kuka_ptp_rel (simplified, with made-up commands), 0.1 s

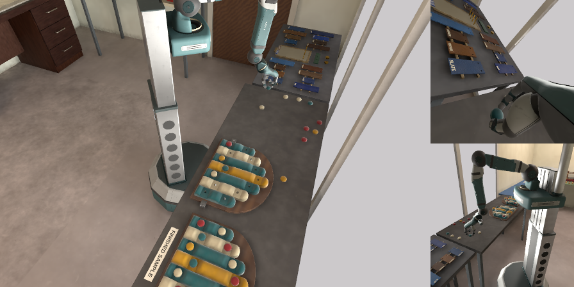R joints 7 70 117 -43 0, 502 -40 66, 0 0 -100, 99 -12 0, 12, tips 15 27 124, 15 66 126, 7 44 71. Torso joints 864. Base. Camera -189 -1177 997, 21 64 -74, 96 -29 2

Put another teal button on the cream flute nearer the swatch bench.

PTP_REL {A1 3.27, A2 -0.59, A3 2.04, A4 -1.09, A5 0.31}
GRIP(0.0)
